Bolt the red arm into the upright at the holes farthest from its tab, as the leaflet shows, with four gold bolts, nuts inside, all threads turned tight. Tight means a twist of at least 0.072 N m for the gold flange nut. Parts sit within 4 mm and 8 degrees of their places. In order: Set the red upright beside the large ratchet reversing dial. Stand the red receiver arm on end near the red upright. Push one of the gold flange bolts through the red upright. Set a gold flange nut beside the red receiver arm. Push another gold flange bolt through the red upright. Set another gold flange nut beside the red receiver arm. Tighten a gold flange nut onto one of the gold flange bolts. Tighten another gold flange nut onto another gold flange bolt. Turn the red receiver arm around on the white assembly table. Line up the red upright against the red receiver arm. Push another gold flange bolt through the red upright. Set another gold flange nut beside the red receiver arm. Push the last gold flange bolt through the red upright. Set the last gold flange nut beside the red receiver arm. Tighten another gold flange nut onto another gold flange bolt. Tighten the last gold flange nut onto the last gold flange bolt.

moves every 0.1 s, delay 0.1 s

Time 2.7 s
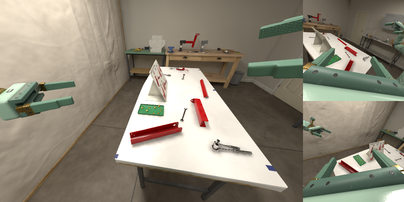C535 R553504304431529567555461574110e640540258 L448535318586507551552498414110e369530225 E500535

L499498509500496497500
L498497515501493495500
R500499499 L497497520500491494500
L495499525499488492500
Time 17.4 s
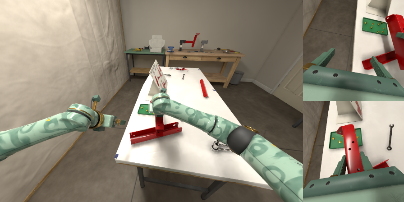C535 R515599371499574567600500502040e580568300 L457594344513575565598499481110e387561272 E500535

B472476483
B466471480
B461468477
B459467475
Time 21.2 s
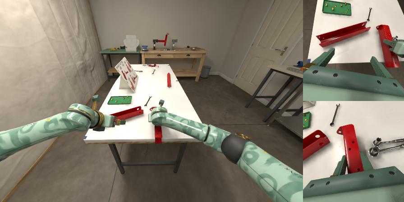C535 R514619373498574567600500502040e576575298 L456594344513574565598500481110e386561273 E500535

hold
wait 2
R500499499
R500501499
R500502498
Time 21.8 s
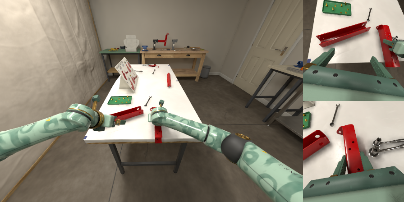C535 R514619373498574567600500502040e576575298 L456594344513574565598500481110e386561273 E500535

R500501498
R500501498
R500503498
R500497499
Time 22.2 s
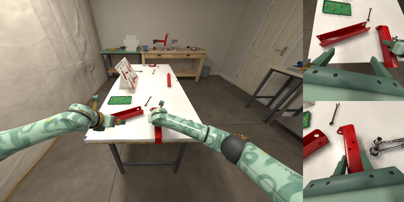C535 R514620374498574567600500502040e576576298 L456594344513574565598500481110e386561273 E500535

hold
R500497499
hold
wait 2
R500499499500500500530
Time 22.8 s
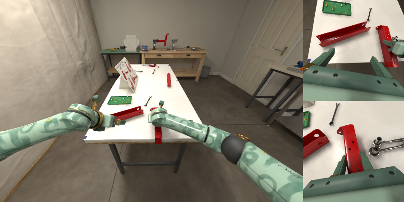C535 R514620373498574567600500502040e576575298 L456594344513574565598500481110e386561273 E500535

hold
hold
hold
hold
hold
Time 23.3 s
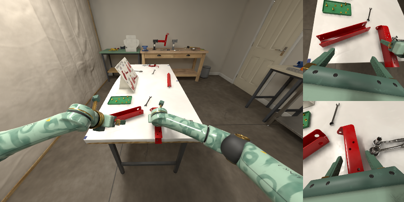C535 R514620373498574567600500502070e576575298 L456594344513574565598500481110e386561273 E500535

hold
R500492499
R501482499
R504470497
R508464494500499500500
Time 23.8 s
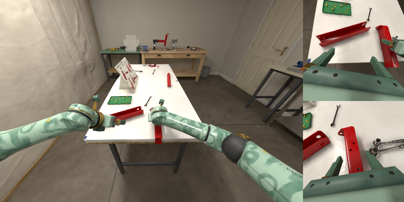C535 R514616373498574567600500502070e577574299 L456594344513574565598500481110e386561273 E500535

R519469487500497500500
R529478479499496500500
R537485474499495500500
R541488472500494500500
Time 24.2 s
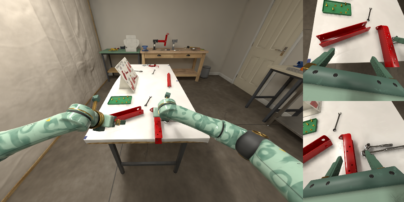C535 R522603368496574567600500506070e588571298 L456594344513574565598500481110e386561273 E500535

R542490471500494500500
R542491471499494500500
R541490471499494500500
R538491473499495499500
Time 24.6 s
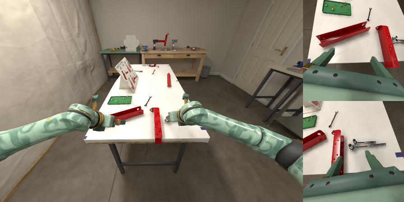C535 R540598356489574567599500516070e610568288 L456594344513574565598500481110e386561273 E500535

R529493479499496499500
R519496486499497500500
R510498493
hold
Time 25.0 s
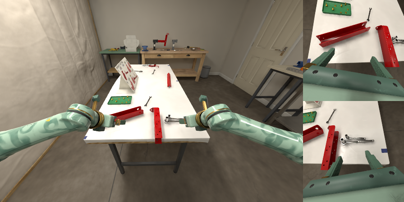C535 R553595347485574565597500522070e624564277 L456594344513574565598500481110e386561273 E500535

hold
hold
hold
B501500503
B504502513
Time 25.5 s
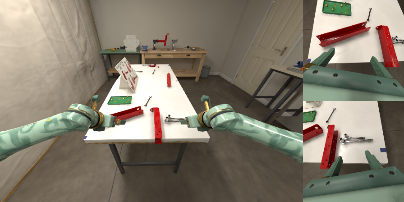C535 R554595346485574565597500522070e625563276 L456594344513574565598500481110e386561273 E500535

B509503528
B513505541
B516507552
B518508561
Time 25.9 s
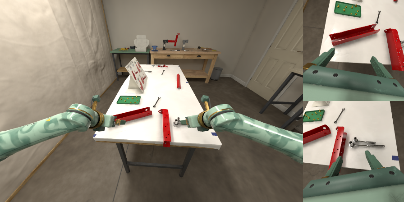C535 R554595346485574565597500522070e626563273 L456594344513574565598500481110e388561275 E500535

B520508568
B522509571
B522509570
B520509567
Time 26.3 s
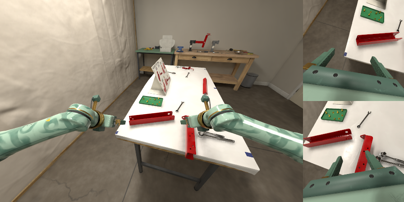C535 R554595346485575565597500522070e627563272 L456594344513574565598500481110e388561275 E500535

B518508561
B516506552
B512504539
B508503525
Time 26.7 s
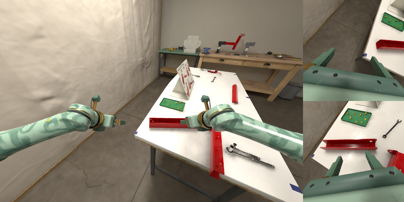C535 R554595346485575565597500522070e626563274 L456594344513574565598500481110e388561274 E500535

B504502511
hold
hold
hold
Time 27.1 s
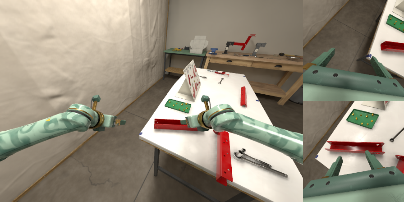C535 R554595346485575565597500522070e625563277 L456594344513574565598500481110e386561273 E500535

hold
hold
R500500502498505502460
R500500504496510504500
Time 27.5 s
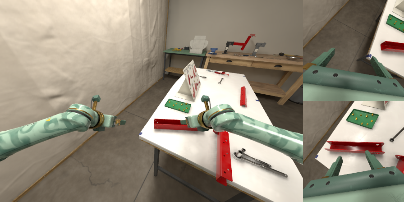C535 R554595346486575565598500521064e625563277 L456594344513574565598500481110e386561273 E500535

R499501508493517506500
R499501511490523509500
R499501512488526510500
R499501512488527510500
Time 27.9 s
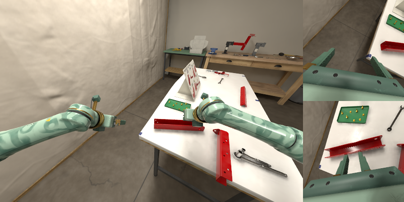C535 R554596350495582558599512492030e619563282 L456594344513574565598500481110e386561273 E500535

R499501511488527510500
R498501511488528510500
R498501511489528510500
R497501511489527511500
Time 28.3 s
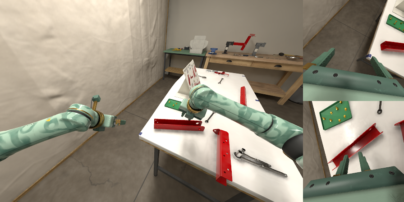C535 R553597356503591541583521449030e610560291 L456594344513574566598500481110e386561273 E500535

R497501511488527511500
R497500511488527510500
R496500511489527510500
R496500511489527510500
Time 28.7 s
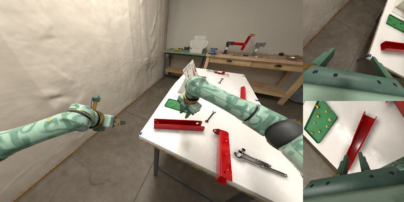C535 R551597361501597522551519416030e602556297 L456594344513574565598500481110e386561273 E500535

R496500512489527511500
R496501511489526511500
R496504510490523509500
R496507509492519507500
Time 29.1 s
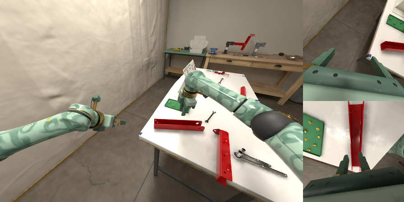C535 R549598366491599505511506401030e593553302 L456594344513574565598500481110e386561273 E500535

R498510505496513505500
R500511502499506502500
R501506500
R500501499500500500500
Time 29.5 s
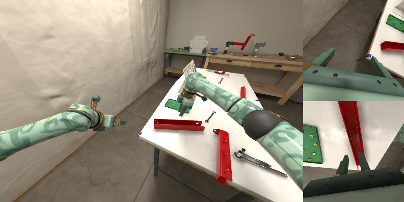C535 R549603368486599501494500400030e588554303 L456594344513574565598500481110e386561273 E500535

R500500499
hold
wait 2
R500503500
R499508501
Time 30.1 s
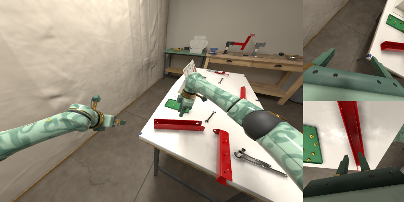C535 R549603368486599501494500400030e588554303 L456594344513574565598500481110e386561273 E500535

R498516502
R498521503
R498523503
R498522503500499500500
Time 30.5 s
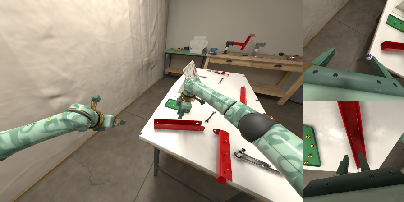C535 R548610369486599501494500400030e585557303 L456594344513574565598500481110e386561273 E500535

R498517502
R499511501
R500505500
hold
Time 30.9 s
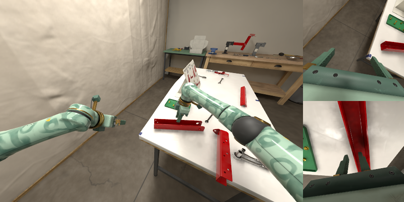C535 R547617370486599500495499400030e582560303 L456594344513574565598500481110e386561273 E500535

hold
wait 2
R500500500
R500503500
R500504499
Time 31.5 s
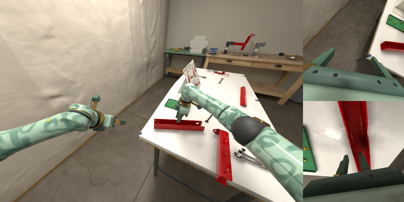C535 R547618370486599500495500400030e582560303 L456594344513574565598500481110e386561273 E500535

R500504499
R500505500
R500505499
R500505499
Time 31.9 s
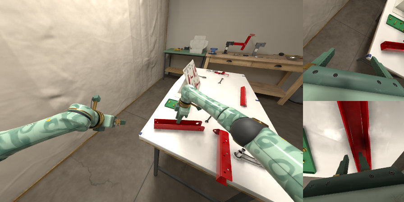C535 R547620371486599500495500400030e581561303 L456594344513574565598500481110e386561273 E500535

R501505500
R500505500
R500504499
R500504499
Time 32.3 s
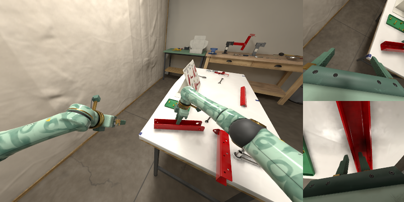C535 R547623371486599500495500400030e580562303 L456594344513574565598500481110e386561273 E500535

R500505500
R500505500
R500504500
R500503499
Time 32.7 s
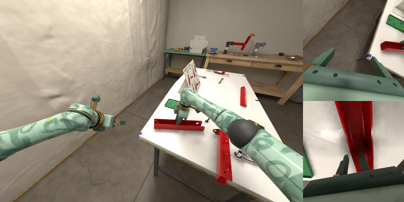C535 R547625370486599500495500400030e580563303 L456594344513574565598500481110e386561273 E500535

hold
hold
hold
R500500500500500500470
hold
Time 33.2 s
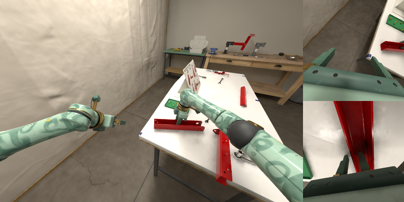C535 R547626370486599500495500400030e579564303 L456594344513574565598500481110e386561273 E500535

hold
hold
hold
hold
R500491499
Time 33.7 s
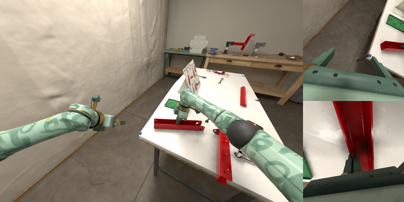C535 R547626370486599500495499400003e579564303 L456594344513574565598500481110e386561273 E500535

R500482499
R500468499
R500455499501500500500
R498454497504500500500
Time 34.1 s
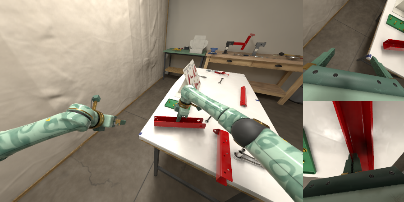C535 R547618370487599501495501400003e582562302 L456594344513574565598500481110e386561273 E500535

R497460494508500500500e527489495
R495472489516499500500e537498488
R493480485523498499500e542507481
R491484480528498499500e540512477
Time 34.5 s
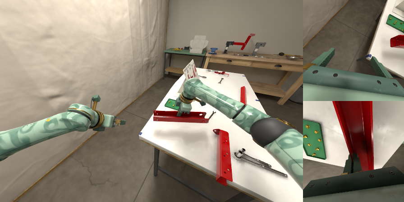C535 R546604367488597521495521402003e594558300 L456594344513574565598500481110e386561273 E500535

R488484477533498499500e536516475
R487483475535497499500e529519474
R487483474535496498500e521522475
R487482473536497498500e514524476
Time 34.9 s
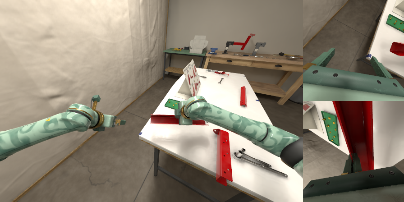C535 R541598358488574567498567426003e610566289 L456594344513574565598500481110e386561273 E500535

R486481473537497499500e508527477
R486480473537497499500e504528479
R488480472536498499500e500525481
R490482475530498499500
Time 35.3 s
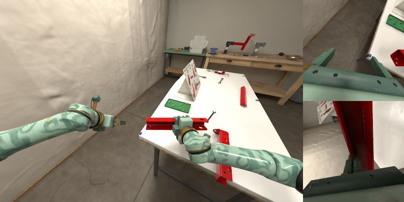C535 R536591346486527595500596473003e614578279 L456594344513575565598500481110e386561273 E500535

R492486481521498499500
R495492490513499499500
R498495497
R500497499
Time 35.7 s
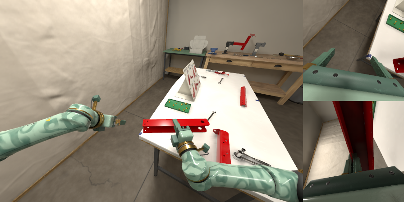C535 R533587339484500599500600500003e613584274 L456594344513574565598500481110e386561273 E500535

hold
hold
B498499496
B492496486
B484492471
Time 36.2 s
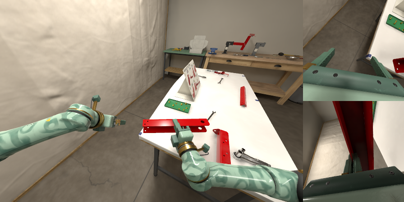C535 R533587339484501599500600499003e613584274 L456594344513575565598500481110e387561273 E500535

B476488457
R502495497 B469486446
B465484438
R499496498502500500500 B462482432
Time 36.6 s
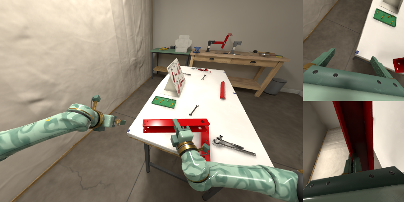C535 R533587339484501599500600499003e613584274 L456594344513575565598500481110e386561273 E500535

B460482429
B459482429
B462483434
B467485442
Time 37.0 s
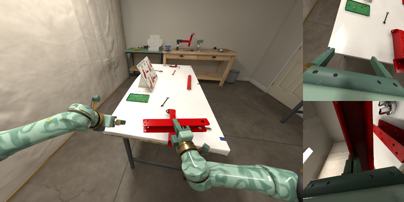C535 R533587339484500599500600500003e612584274 L456594344513575565598500481110e386561273 E500535

B472487451
R499498500 B479490463
B487493477
hold
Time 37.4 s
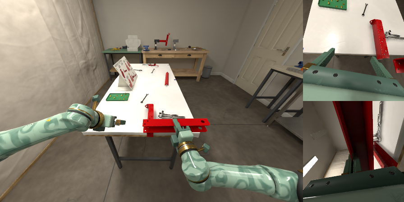C535 R533587340484500599500600500003e612584275 L456594344513574566598500481110e386561274 E500535

hold
hold
hold
hold
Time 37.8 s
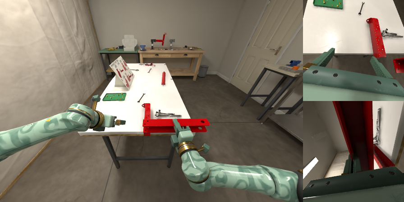C535 R533587339484500599500600500003e613584274 L456594344513575565598500481110e387561273 E500535

hold
hold
hold
hold
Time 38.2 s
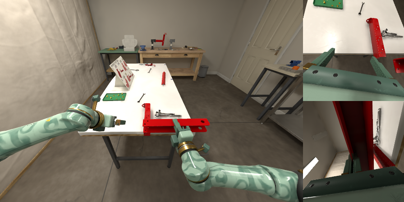C535 R533587339484500599500600500003e613584274 L456594344513574565598500481110e386561273 E500535

R500508499 L512502501500506500500
R500521500 L525507503500512500500
R500537500 L542512506499520501500
R500546500e493512494 L555516508499527501500
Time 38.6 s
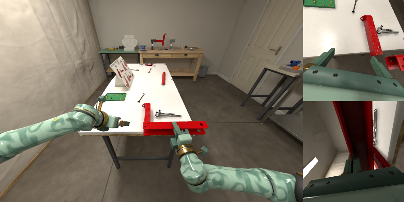C535 R533594340485499599500600501003e612586273 L464597346521575563595500468110e388562275 E500535

R500546500e492511495 L560517508500529501500
R500538500e492510496 L558516507500529500500
R500527499 L546511505500523500500
R500516498 L531507503500515500500
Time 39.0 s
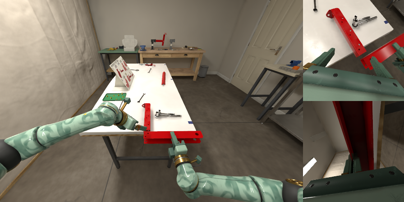C535 R533613340485499599500600501003e609591270 L489604350544576547573500432110e401567285 E500535

R500505498 L515503501500508500500
L504500499
hold
hold
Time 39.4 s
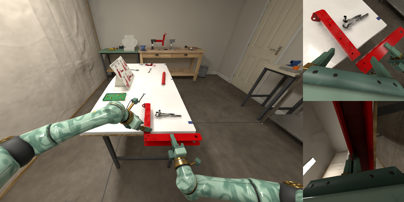C535 R533616340485500599500600500003e608593270 L495606350548577542566500425110e407568289 E500535

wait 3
L500498499
hold
hold
L499499498
hold
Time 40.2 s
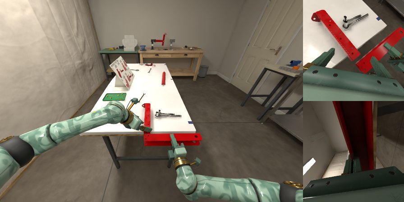C535 R533616340485500599500600500003e608593270 L495606350548577542566500425110e407568289 E500535

R500496499 L500499499
R500496501
R501496504
R501496505
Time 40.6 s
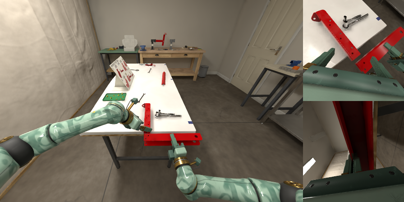C535 R533616340485500599500600500003e608593270 L495606350548577542566500425110e407568289 E500535

R501496504
R500496505
R500496505
R500497506
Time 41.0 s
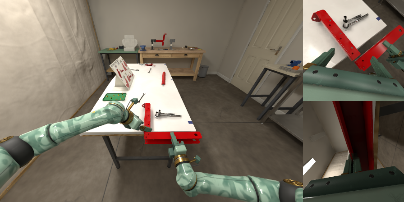C535 R533616343485500599500600500003e608592271 L495606350548577542566500425110e407568289 E500535

R500497507
R500497508
R500497508
R500497510
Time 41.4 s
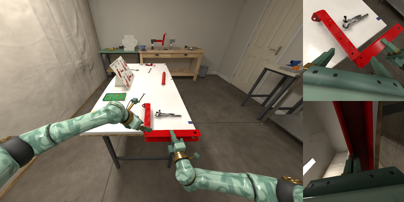C535 R533616346485500599500600500003e607591272 L495606350548577542566500425110e407568289 E500535

R500496513
R500496514
R500497514e496495509
R500497514
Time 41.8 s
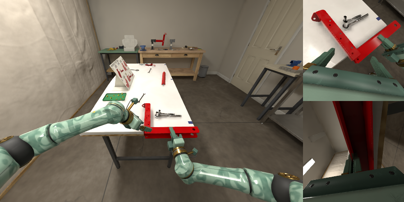C535 R533616352484500599500600500003e605590274 L495606350548577542566500425110e407568289 E500535

R500497513
R500496509
R500496506
hold
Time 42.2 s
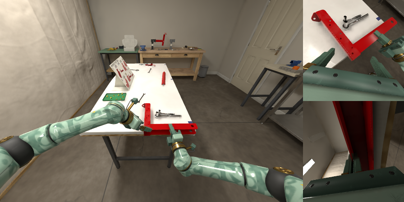C535 R533616358484500599501600500003e604589278 L495606350548577542566500425110e407568289 E500535

hold
R500497499
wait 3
R499497498
R498497498
